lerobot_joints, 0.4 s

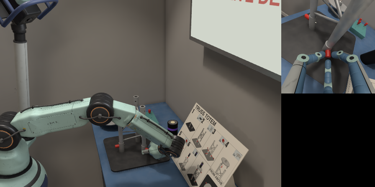R joints -11 64 58 45 84 -41, 483 289 50, -50 64 -58, 82 57 -8, 19, tips 0 -17 146, 15 10 146, -15 9 146. Torso joints 235. Base. Camera 621 -835 858, -14 91 -40, 99 13 -4
{"j1.pos": -11.0, "j2.pos": 63.6, "j3.pos": 57.5, "j4.pos": 45.4, "j5.pos": 84.0, "j6.pos": -40.5, "grip.pos": 13, "thumb_x.pos": 0.0, "thumb_y.pos": -17.1, "thumb_z.pos": 145.7, "index_x.pos": 14.7, "index_y.pos": 10.3, "index_z.pos": 146.0, "middle_x.pos": -15.3, "middle_y.pos": 8.6, "middle_z.pos": 146.4, "t1.pos": 234.8, "forward.pos": 0.0, "left.pos": 0.0, "turn_left.pos": 0.0}

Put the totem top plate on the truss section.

{"j1.pos": -11.5, "j2.pos": 63.1, "j3.pos": 47.8, "j4.pos": 43.4, "j5.pos": 86.6, "j6.pos": -33.9, "grip.pos": 31, "thumb_x.pos": 0.0, "thumb_y.pos": -29.9, "thumb_z.pos": 146.4, "index_x.pos": 26.4, "index_y.pos": 15.6, "index_z.pos": 146.7, "middle_x.pos": -26.2, "middle_y.pos": 15.0, "middle_z.pos": 146.4, "t1.pos": 234.8, "forward.pos": 0.1, "left.pos": 0.0, "turn_left.pos": 0.0}
